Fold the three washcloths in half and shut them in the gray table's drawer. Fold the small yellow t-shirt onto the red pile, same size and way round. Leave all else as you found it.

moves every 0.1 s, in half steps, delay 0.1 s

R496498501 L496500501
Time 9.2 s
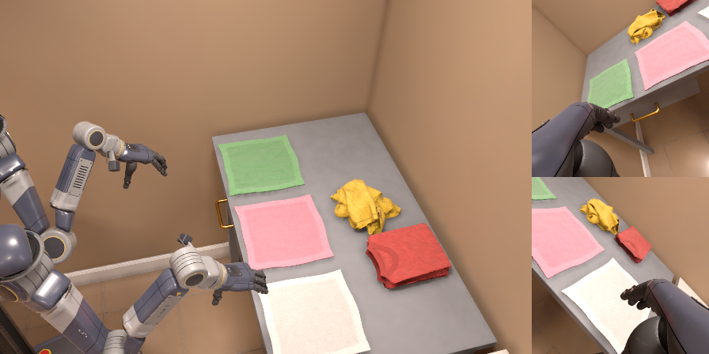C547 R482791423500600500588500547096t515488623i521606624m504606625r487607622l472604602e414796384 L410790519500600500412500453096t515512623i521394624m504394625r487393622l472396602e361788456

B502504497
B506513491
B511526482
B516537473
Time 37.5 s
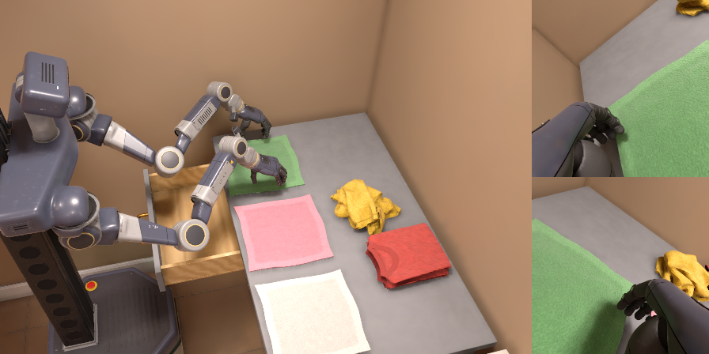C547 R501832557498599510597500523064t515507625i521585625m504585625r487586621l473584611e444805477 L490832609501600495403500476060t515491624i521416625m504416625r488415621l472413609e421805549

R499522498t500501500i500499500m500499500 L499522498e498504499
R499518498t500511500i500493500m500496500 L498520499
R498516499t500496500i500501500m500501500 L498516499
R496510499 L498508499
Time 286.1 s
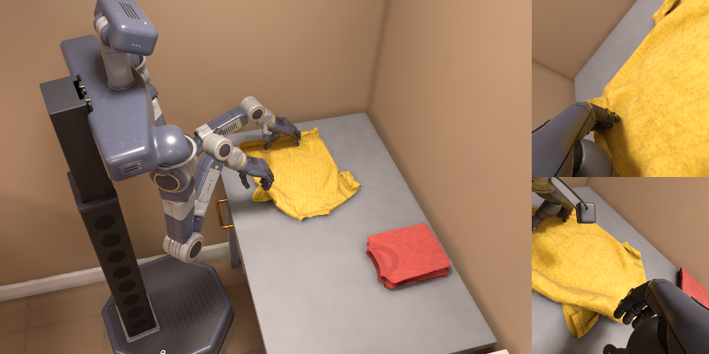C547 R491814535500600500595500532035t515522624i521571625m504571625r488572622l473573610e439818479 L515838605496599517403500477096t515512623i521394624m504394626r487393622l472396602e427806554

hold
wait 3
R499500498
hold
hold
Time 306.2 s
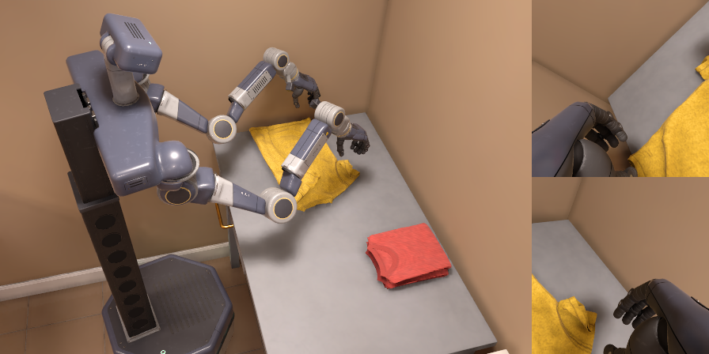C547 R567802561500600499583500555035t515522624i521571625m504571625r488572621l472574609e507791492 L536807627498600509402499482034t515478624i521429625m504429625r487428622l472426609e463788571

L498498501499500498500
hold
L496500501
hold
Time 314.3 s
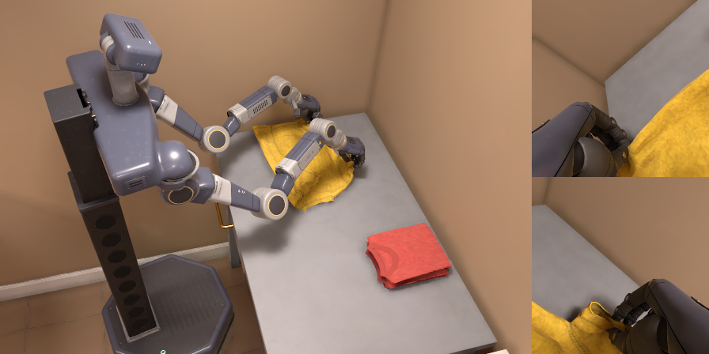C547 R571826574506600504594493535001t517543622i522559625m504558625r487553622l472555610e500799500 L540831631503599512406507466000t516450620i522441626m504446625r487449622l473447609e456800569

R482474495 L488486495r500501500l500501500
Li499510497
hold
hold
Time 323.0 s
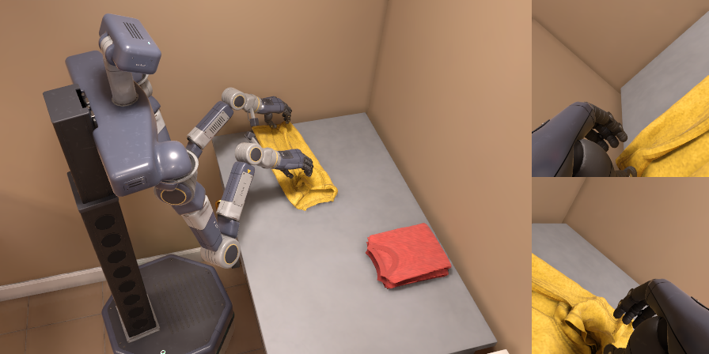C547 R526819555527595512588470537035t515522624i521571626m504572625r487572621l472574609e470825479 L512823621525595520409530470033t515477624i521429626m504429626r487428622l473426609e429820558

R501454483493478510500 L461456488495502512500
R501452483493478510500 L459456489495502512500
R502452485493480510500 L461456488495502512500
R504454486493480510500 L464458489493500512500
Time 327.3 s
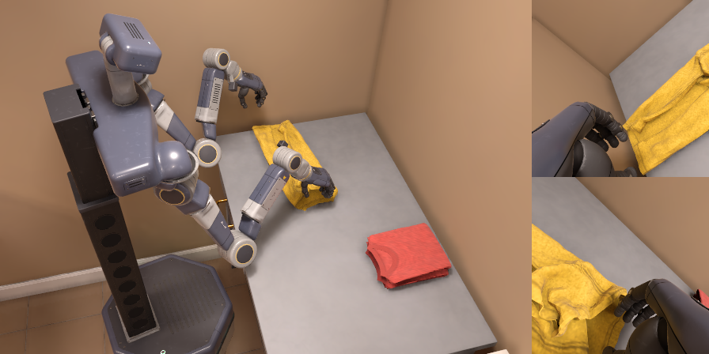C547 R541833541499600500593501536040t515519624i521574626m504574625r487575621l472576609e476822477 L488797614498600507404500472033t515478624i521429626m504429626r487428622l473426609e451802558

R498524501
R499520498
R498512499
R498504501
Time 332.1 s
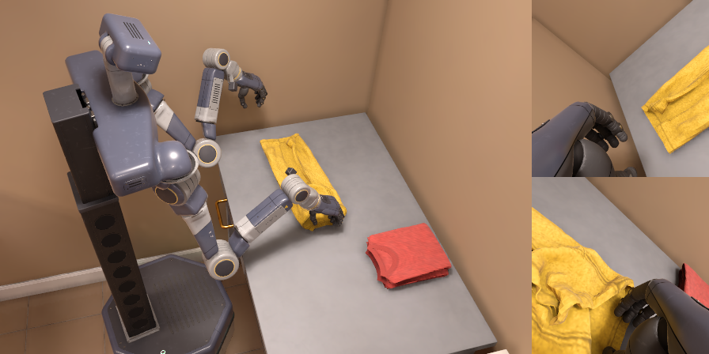C547 R546836518500600500594500535039t515520624i521574625m504574626r487574621l472576609e468824470 L488797614498600507404500472033t515478624i521429626m504429626r487428622l473426609e451802558

R497450503500498500500t502526493i499487497m500492498r500495500l501495500 L496500495e502492485
R492446508499488498500t500500501i500500501m500499500 L497500490e502488477
R489442513500478500500t499488503i500505502m500502501r500503500l500503500 L496500485498498501500e497490476
R488440518500474500500 L494502479496496499500e492494473
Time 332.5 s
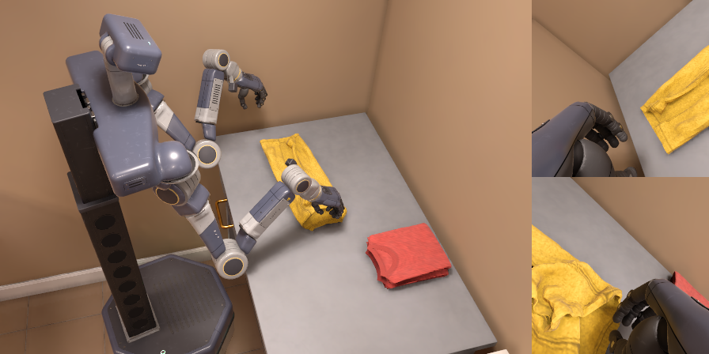C547 R545825519500600500591500541017t516536622i521566624m504569624r487568621l473570609e476820468 L488797612498600506404500472033t515478624i521429626m504429626r487428622l473426609e451800554

R489438520500472500500l500503500 L496504478e490494472
R488440522500472500500 L496504478498496499500e490494472
R488444522500472500500 L494502479498496499500e490494472
R485448521500472500500 L495502481498498499500e489492474
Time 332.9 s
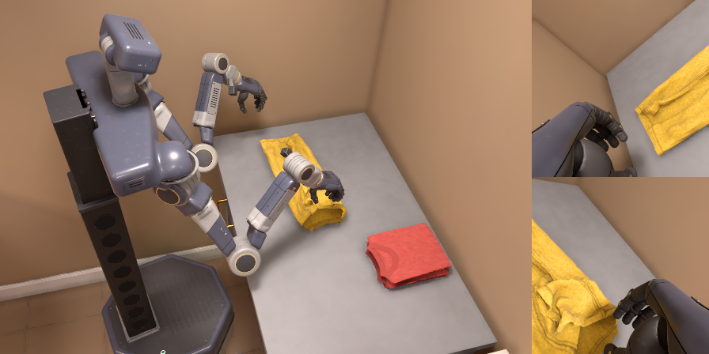C547 R543812524500600500581500559034t515523624i521571626m504571625r487572621l473574609e486814467 L487798607499600504405500469033t515478624i521429626m504429626r487428622l473426609e448799547

R485452521500472500500 L497502482498498499500e489492474
R488456522500472500500 L495502483498496499500e489492474
R488458522500472500500 L495502483498496501500e489494476
R487458520502472499500 L495502483498496501500e489498482
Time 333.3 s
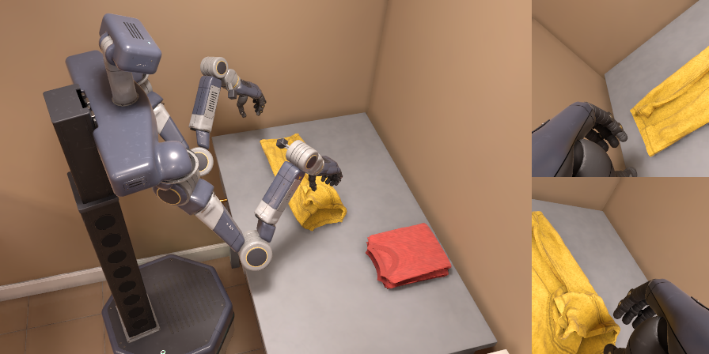C547 R541802528500600499566500575034t515522624i521571626m504571625r487572621l473574609e493807468 L487799603500600502406500466033t515478624i521429626m504429626r487428622l473426609e446798542

R487460520500472500500 L495502483498496499500e488502487
R488460522500472500500 L495502483498498499500
R487462520500474500500 L496502485498498499500
R491476513500484500500
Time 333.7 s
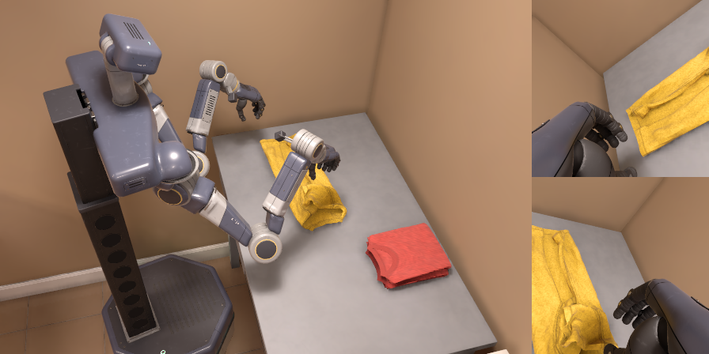C547 R539794533500600500549500587034t515522624i521571626m504571625r487572621l473574609e500800470 L487799599500600500407500464033t515478624i521429626m504429626r487428622l473426609e443798539

L498500499
R496498501
hold
B500499501
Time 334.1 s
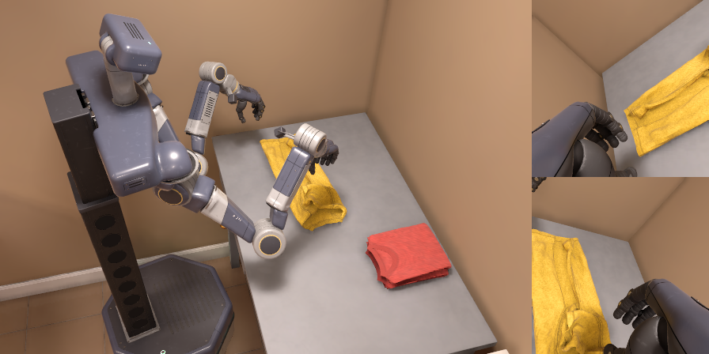C547 R538792533500600500545500589034t515522624i521571626m504571625r487572621l473574609e500799470 L487799598500600500407500464033t515478624i521429626m504429626r487428622l473426609e442799538

B502495509
B504486523
B507475540
B511467553
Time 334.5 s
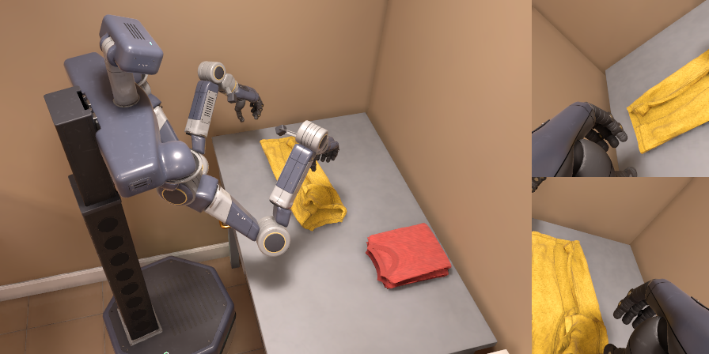C547 R540791539500600499539500592034t515522624i521571626m504571625r487572621l473574609e508799473 L485799600500600500409500458033t515478624i521429626m504429626r487428622l473426609e445799537

B513462562
B514459566
B514459567
R496498501500498500500 B513462562
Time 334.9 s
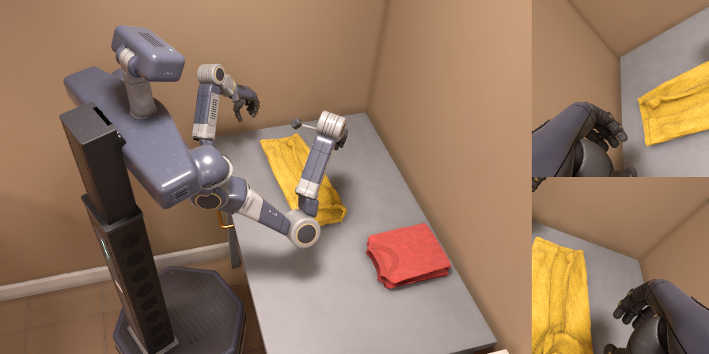C547 R549792553500600500520500598034t515522624i521571626m504571625r487572621l473574609e529799482 L482799602500600500419500441033t515478624i521429626m504429626r487428622l473426609e455799533

B511468553
B508475541
B505484526
R492496500 B502494510
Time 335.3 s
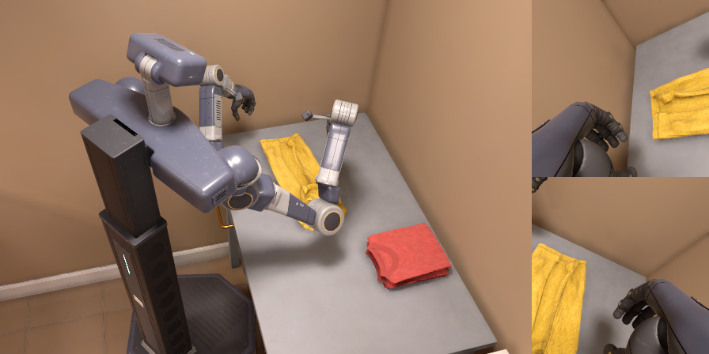C547 R553792564500600500506500600034t515522624i521571626m504571625r487572621l473574609e542799491 L480799604500600500428500431033t515478624i521429626m504429626r487428622l473426609e462799532

hold
hold
hold
hold
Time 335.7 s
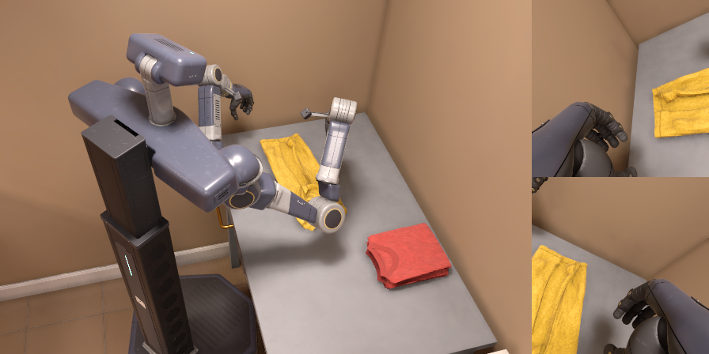C547 R551791564500600500506500600034t515522624i521571626m504571625r487572621l473574609e541799491 L479799604500600500428500431033t515478624i521429626m504429626r487428622l473426609e462799532

hold
hold
hold
R495500504500498500500 L498500501
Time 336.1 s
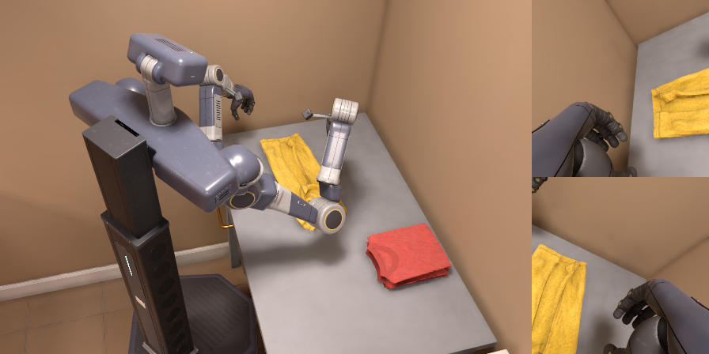C547 R552792564500600500506500600034t515522624i521571626m504571625r487572621l473574609e542799491 L480799604500600500428500431033t515478624i521429626m504429626r487428622l473426609e462799531

R486510525500488500500 L505508503500494500500
R477520546500478500500 L514516506500490500500
R474524555500474500500 L517518508500488500500
R474524557500472500500 L517518508500486500500
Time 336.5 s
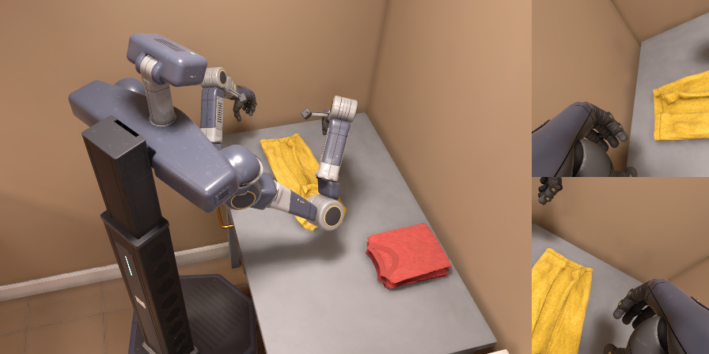C547 R548796574500600499490500599034t515522624i521571626m504571625r487572621l473574609e541799495 L483803605500600500433500426033t515478624i521429626m504429626r487428622l473426609e460800530

R474524557502472499500 L517518508500486500500
R474522555502474499500 L518518505499488498500
R474524555501474498500 L518518505501488498500
R474524555499472498500 L517518508502486499500
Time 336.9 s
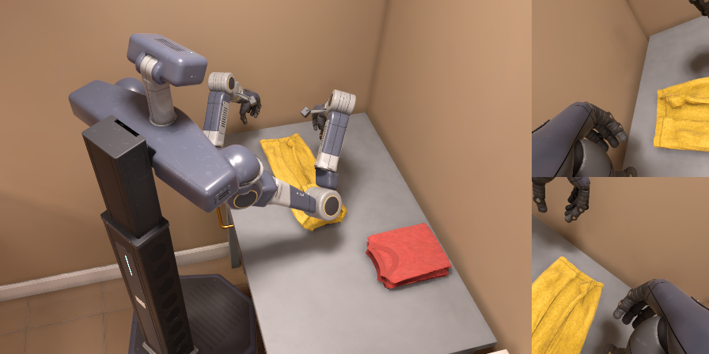C547 R543801584500600500472500596034t515522624i521571626m504571625r487572621l473574609e539798503 L487806606500600500440500420033t515478624i521429626m504429626r487428622l473426609e458803528

R474524557500472500500 L517518508500486500500
R474524557502474499500 L519518507500488500500
R474524555502474499500 L518518505500488500500
R474524555500472500500 L516520506500488500500
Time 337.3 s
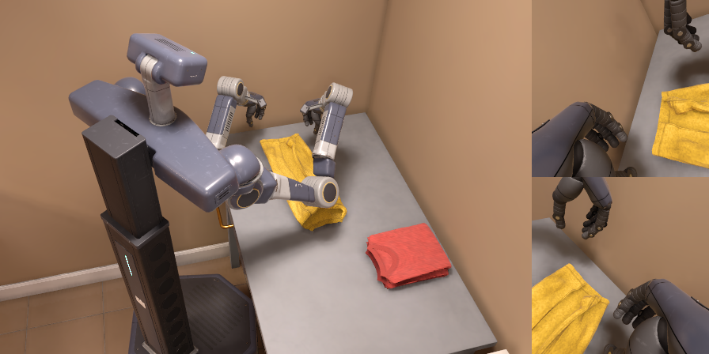C547 R538807597500600500452500588034t515522624i521571626m504571625r487572621l473574609e538794512 L491811608500600500448500414033t515478624i521429626m504429626r487428622l473426609e456804527

R474528555500472500500 L517524508500488500500
R473536553502474499500 L519530507500486500500
R473550551504478501500 L523540508501488498500e488510495
R470560550505482503500 L525550508505488496500e482516495
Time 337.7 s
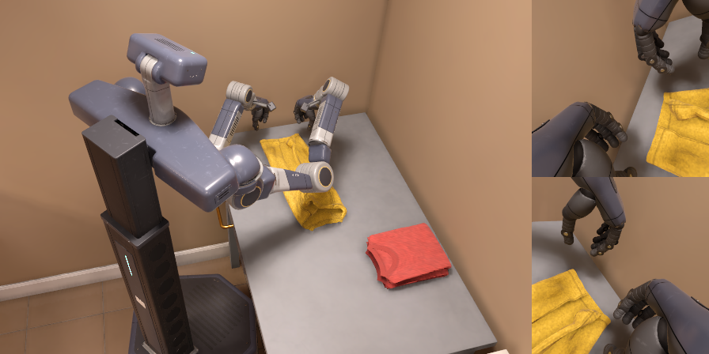C547 R533816609500600500436499577034t515522624i521571626m504571625r487572621l473574609e534790522 L496818610500600500457500410033t515478624i521429626m504429626r487428622l473426609e454806527

R470568548505484503500 L525558508506488498500
R473568543504486501500 L522560506504490499500
R482544526502492501500 L513538503
R492514508 L504512501501498498500
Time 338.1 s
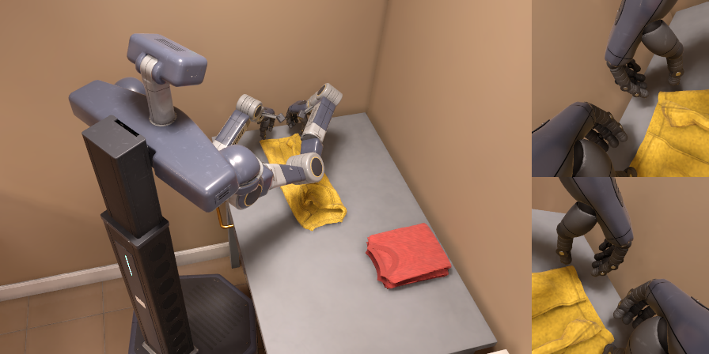C547 R528829618497600502429497570034t515522624i521571626m504571625r487572621l473574609e528790529 L501829612501600503463503407033t515478624i521429626m504429626r487428622l473426609e450810527

L499498498
hold
hold
hold
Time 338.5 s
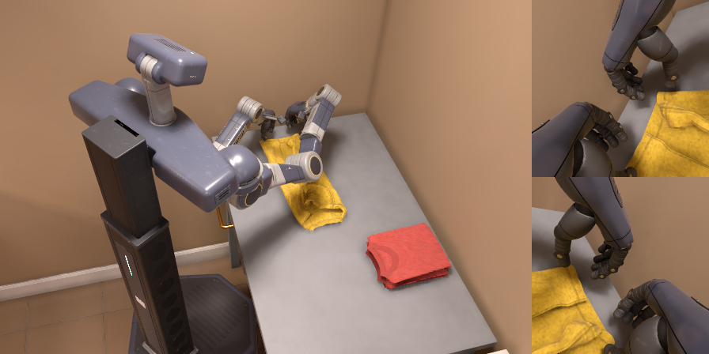C547 R528829618497600503429496570034t515522624i521571626m504571625r487572621l473574609e528790529 L501829611502600503464504407033t515478624i521429626m504429626r487428622l473426609e450810527

R494518500497500497500 L499518504497500503500
R490534501495500495500 L500534506495500504500
R490534501 L500534506496500501500
R492526500499500498500 L499528502
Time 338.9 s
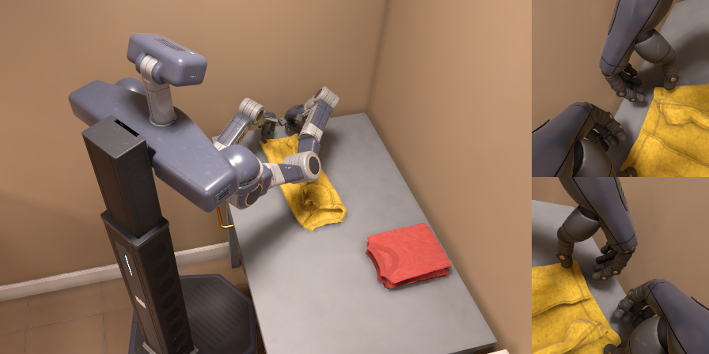C547 R526835619499600500429500570034t515522624i521571626m504571625r487572621l473574609e526791530 L502835613500600501463501407033t515478624i521429626m504429626r487428622l473426609e449811528

R496520499 L498522499
R498514499 L498514499
R498508499 L498508499
hold
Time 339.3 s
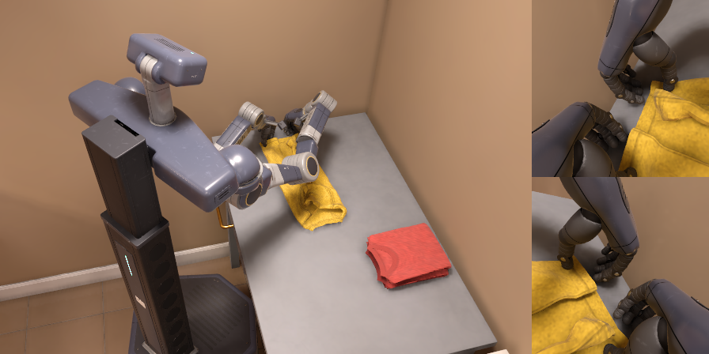C547 R526838619500600500429500570034t515522624i521571626m504571625r487572621l473574609e525792530 L502838613500600501463501407033t514478624i521429626m504429626r487428622l473426609e448812528

Lt501500500
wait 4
Lt501501501
R499502498t500501500i500499500r500496500l500496500 Lt501500500i500502499m500501499r500504500l500504500
Rt500508499i500495499m500498500r500494500l500494500 Lt501494499i500505499m500502499r500508500l500507500
Rt500501500i500499500m500500501r500497500l500498500 Lt501499500i500502500m500501500r500504500l500503500
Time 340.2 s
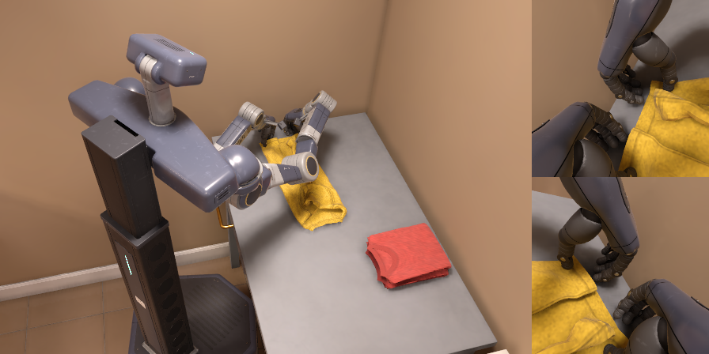C547 R526838619500600500429500570034t515522624i521570626m504571625r487570621l472572609e525792530 L502838613500600500463500407032t514477624i521430625m504429625r487430622l473428609e448812528

Rt501510499i500495499m500498500r500496500l500497500 L498504499500500500500t501492499i500504500m500502500r500504500l500504500
Rt500502500i500499500m500496500r501500500l500500499 Lt500497500i500501500m500503500r500499500l500499500
R499502498t500507499i500496499m500497499r500497500l500496500 Lt501494499i500504499m500502500r500503500l500503500
Rt501517495i500491498m500494498r500497500l500496500 Lt502484496i500509498m500504499r500503500l500503500
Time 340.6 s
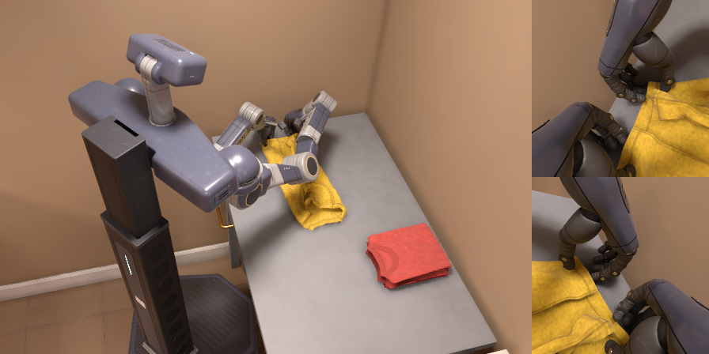C547 R526838619500600500429500570025t515528624i521566625m504568625r488566621l472568609e525792530 L502838612500600500463500407025t515473624i521434625m504432625r487434622l473432609e448812528

Rt502524492i499487497m500494498r500496500 Lt503476492i499513496m500506498r500504500l500504500
Rt500498501i500500501m500497501r500499500l500501500 Lt503476491i499513496m500507498l500503500
R499498496t500498502i500501501m500499501r500497500l500498500 L498500499t502484494i500509497m500506498r500503500l500503500
Rt501506498i500495498m500497499r500497500l500497500 L497498497t501490497i500508498m500504500r500503500l500503500
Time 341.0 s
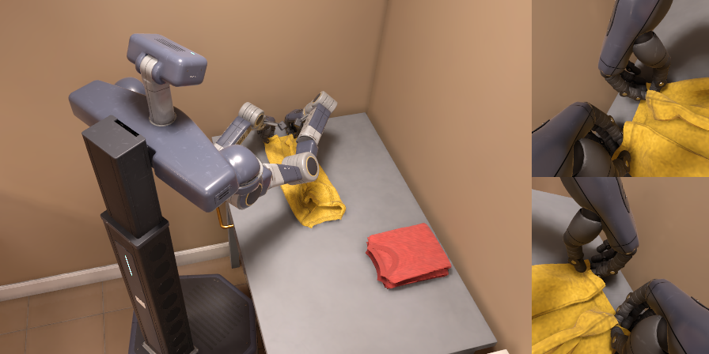C547 R526838619500600500429500570009t516538622i521561625m504564625r487563621l472566609e525792530 L502839612500600500463500407001t516456619i521442623m504439623r487438622l473436609e447812528

Rr500496500l500495500 Lt501494498i500507498m500502500r500503500l500503500
Rt500505498i500496499m500497499r500497500l500496500 Lt500499500i499506499m500500501r500504500l500504500
Rt500504499i500497500 Lt499501501i500505499m500500501r500504500l500504500
Rt500506498i500496499m500499500 Lt499502501
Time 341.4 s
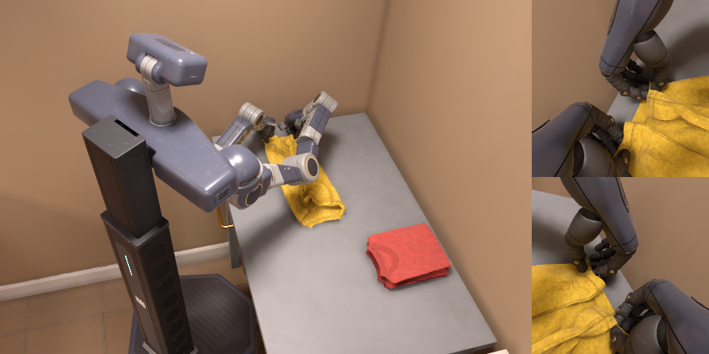C547 R527838618500600500429500570001t516543620i521558623m504560623r487559622l472561609e525792529 L501839612500600500463500407000t516456620i521442624m504441623r487442622l473440609e447812528

Rt501511496i500493498m500497500r500499500 Lt500496499i500507498m500502500
R499498498t502517492i499489496m500495499r500498500l500499500 L499500496t501488496i499510497m500504499r500501500l500501500
Rt502518492i499488496m500495499 Lt502483493i499512496m500505498
Rt502518491i499487495m500495498r500498500l500498500 Lt502481491i499514494m500505498r500502500l500502500
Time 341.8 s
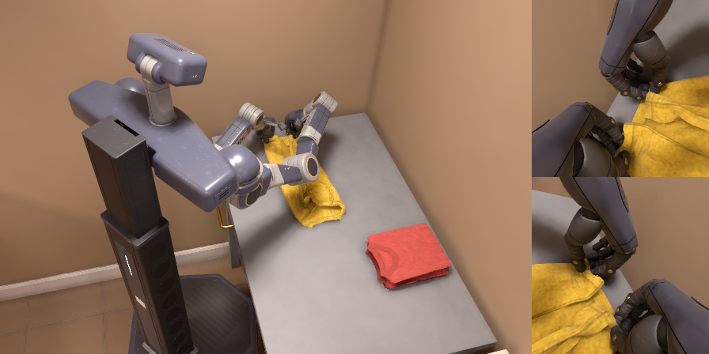C547 R527838618500600500429500570000t516544621i520558624m504558624r487557622l472559609e525792529 L502838612500600500463500407000t516456621i521443625m504444623r487445622l473442609e447812528

R499500496t502519491i500486495m500495498 L498500499t503481491i499516494m500505499l500502500
Rr500498500l500498500 L497500497r500502500l500502500
Rt502519491 Lt503481491l500502500
Rt502519491i499485495m501495499r500498500l500498500 Lt503480490i500518493m501505498r500502500l500502500
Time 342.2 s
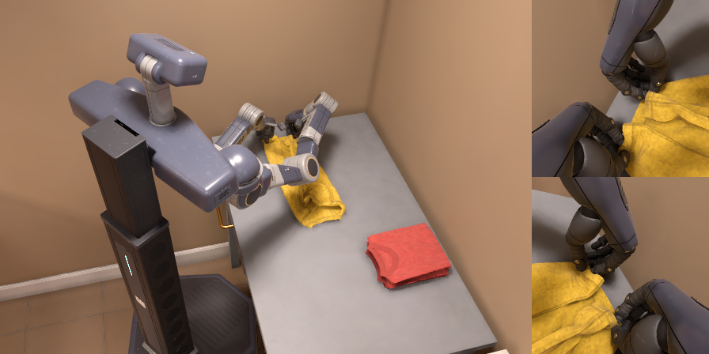C547 R527838618500600500429500570000t516546621i522558625m504556623r487555622l472557609e526792529 L501838612500600500463500407000t515456621i520443625m504446623r487447622l473445609e447813528

Ri498484494 Lt503479490r500502500l500502500
Li499518493
Rt503520490i498483493m500495498r500498500l501498500 Lm500505498r500502500l500502500
R499498498m500495498
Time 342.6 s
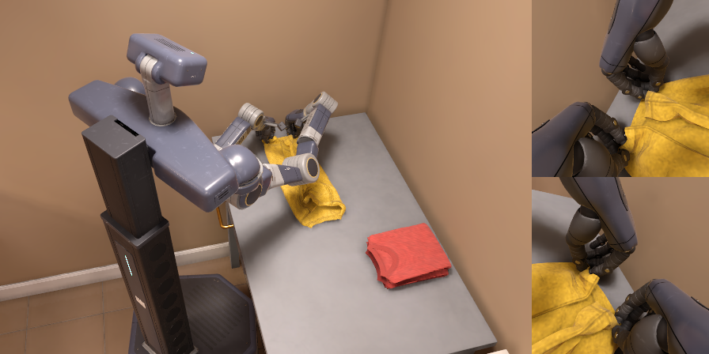C547 R527838618500600500429500570000t515546621i521558625m504555624r487554622l472556609e526792529 L501838612500600500463500407000t515455621i523445625m505446624r487449622l473447609e447813528

Lt503479490i497517493
Lm500506498
R499492496 L499492498
R498482494e509492495 L499482496t503479489i496517493r500501499l500501500e513488494
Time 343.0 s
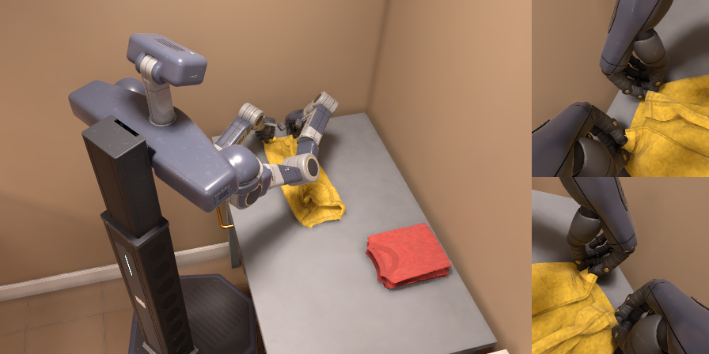C547 R527838618500600500429500570000t515547621i521558625m504555624r487552622l473554609e526792529 L501838611500600500463500407000t515454622i524446625m504446624r487450622l473448609e447812528

R500472492i499482493m500495498 L500472492t503478489m501507497r500502499
R499466490 L501466489
R503460487502500501500 L503460487502502499500i495515493l500501500
R503454482503502503500t504521490m501495498r500499500l500499500 L503454482504504499500
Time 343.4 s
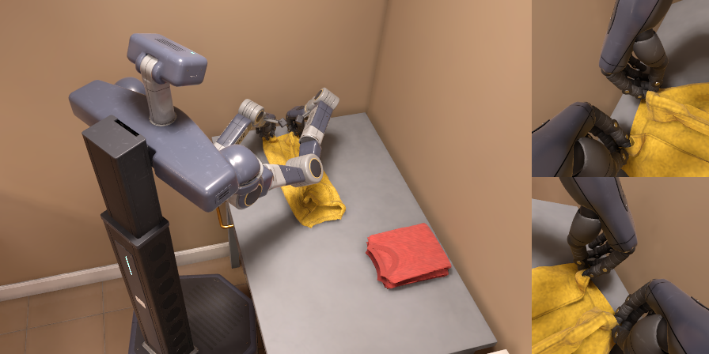C547 R527831616500600501429499570000t515546621i520558625m504555624r487552622l473554609e529791527 L502831610500600501463501407000t514452621i523447625m505446624r487451621l473449609e450810526

R505448480504502505500 L504448478504504499500i496516493
R504446478504502505500m501494498 L506444476504504499500
R504460484503502503500t504521489i499481493m500494497r500499500 L503462482
R500484494l500499500 L500484492i502518492
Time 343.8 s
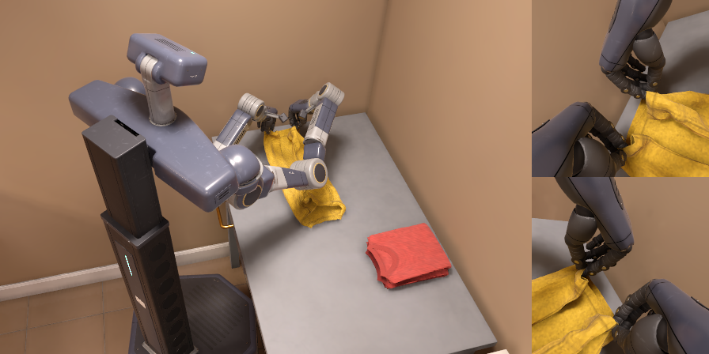C547 R529821612496600504430495571000t515547622i520559626m505555624r487551622l473553609e531792523 L503821605501600503460504408000t511453621i518447625m504446625r487451621l473449609e451807524

Rm500493497
Rt504522488i501480492
hold
Rr500499500
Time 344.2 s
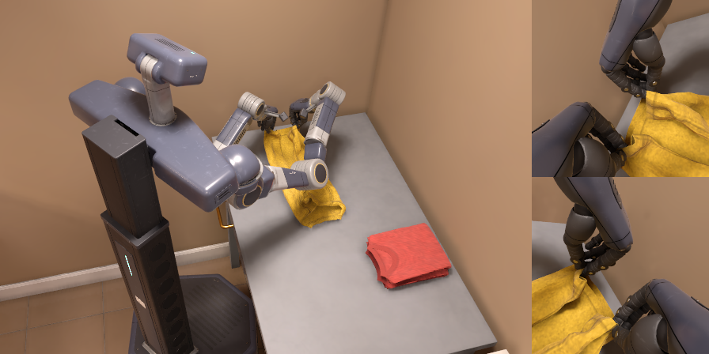C547 R529820612496600504430495571000t515549621i522556626m504552623r487551622l473552609e532792523 L503820605501600503460503408000t511453621i517447625m504446624r487451621l473449609e452807524

Rt504520490l500499500
R498498499
hold
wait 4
R504480484 L504480484500502500500
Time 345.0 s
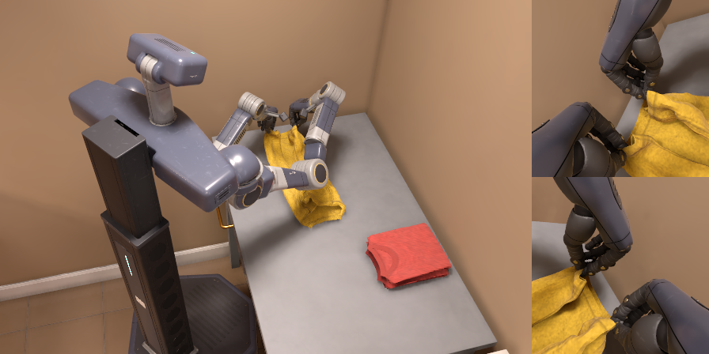C547 R529820612496600504430495571000t515550621i523555626m504552624r487550622l473551609e532792523 L503821605501600503460503408000t511453621i518447625m504446624r487451621l473449609e452807524

R510462470502502501500 L508460469500504500500
R514454463 L510452460e511476480
R514454461502502501500 L508454460500504500500e511476478
R514456463501502502500 L508458460e509478481
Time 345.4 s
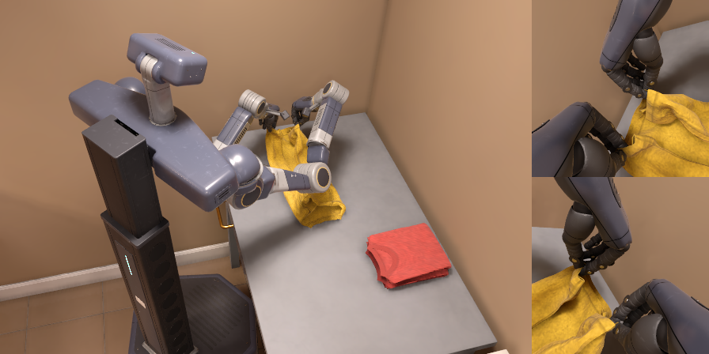C547 R532813606496600505431493572000t515550621i523555626m504552624r487550622l473551609e535792519 L505813599501600503458504409000t511453621i518447625m504446624r487451621l473449609e453802520

R514460461501502502500 L508460462500504500500e508480483
R515462458502504501500 L511464457
R516468454 L512468453502504499500
R518470451501502504500 L511470449501504498500
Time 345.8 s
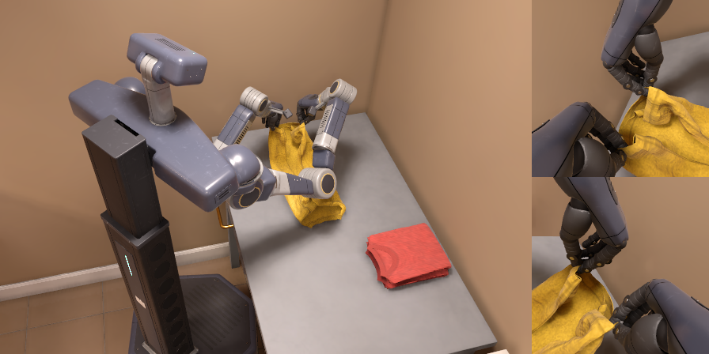C547 R535804597495600507433491573000t515550621i523555626m504552624r487550622l473551609e538793513 L508804590501600504456504410000t511453621i518447625m504446624r487451621l473449609e454799516

R518472451503502503500e516502468 L511472449501504498500
R517476450503502503500 L513474449502504499500
R518478447503502503500 L514478446500504500500
R518482447 L514484446500504500500
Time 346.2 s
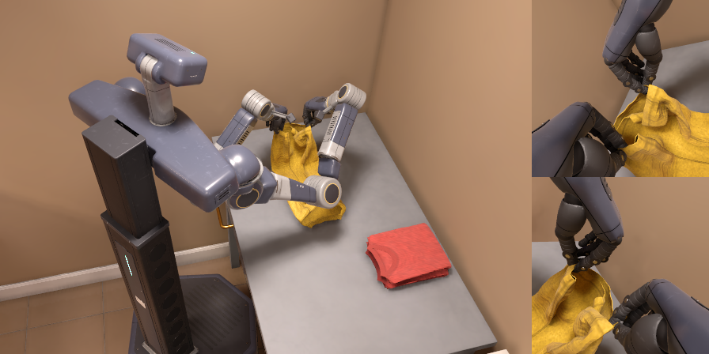C547 R540799586492599509434488574000t515550621i523555626m504552624r487550622l473551609e540795506 L511799578502600505453506412000t511453621i518447625m504446624r487451621l473449609e452797511

R518488445501502502500 L514488444502504499500
R520492445503502503500 L514492444501504498500e485494477
R519494443503502503500e508510454 L515496444501504498500
R517498443503502503500e515500442 L515498442502506499500
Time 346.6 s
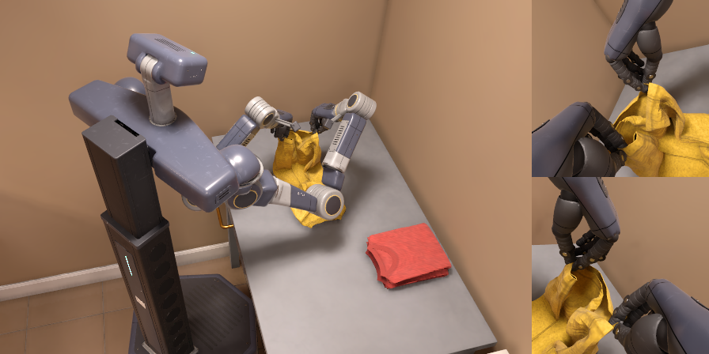C547 R545796574490599512435484575000t515550621i523555626m504552624r487550622l473551609e542797497 L515797566504600506451507413000t511453621i518447625m504446624r487451621l473449609e449796507

R517502443e515498436 L515502442
R518508445503502503500e508502440 L515508444499504498500
R518514445503504503500e502506439 L516514446501506498500
R516518446503504503500e493514446 L514518446501506498500
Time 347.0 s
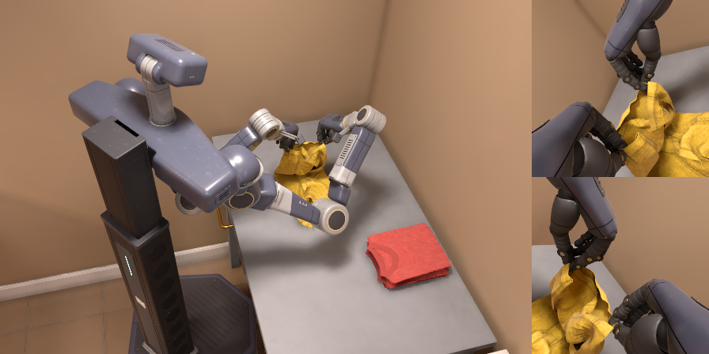C547 R549798562488598515437481576000t515550621i523555626m504552624r487550622l473551609e543798483 L519798554504600507448508415000t511453621i518447625m504446624r487451621l473449609e445797503

R516520446503502503500e489514447 L514520446501506498500
R517524448503502503500e489510447 L514522446502506499500
R515526450505504503500e485514452 L513526451502506499500
R514528454505504503500e480520464 L512528455501504498500e490518507
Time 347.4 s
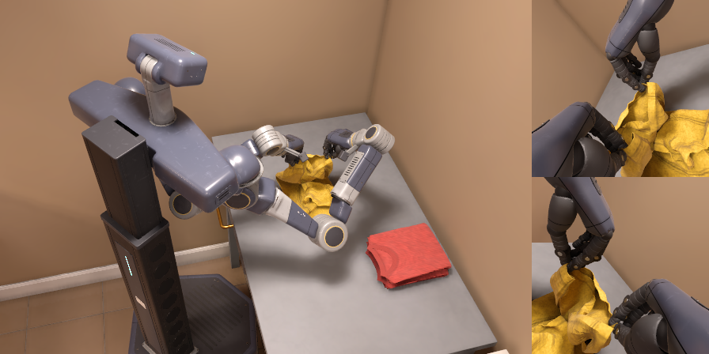C547 R553803550486597518440478576000t515550621i523555626m504552624r487550622l473551609e540801472 L523803542505599509445510417000t511453621i518447625m504446624r487451621l473449609e441799502

R511530459503502503500e482514466 L511530457501504498500e494524516
R510532462501502504500e485508463 L508534462e494520514
R510532462502502501500e483510467 L509534464499504498500e494518514
R510532462502502501500e478516475 L509532464501506498500e496518516
